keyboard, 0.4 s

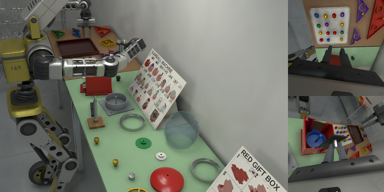R -139 797 1659, -72 54 42, -12 -71 70, 14. L -330 785 1897, 0 100 0, 99 0 13, 26. Base. Camera 1024, 3 54 84, 100 -5 0

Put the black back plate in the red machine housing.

R> f7 x14
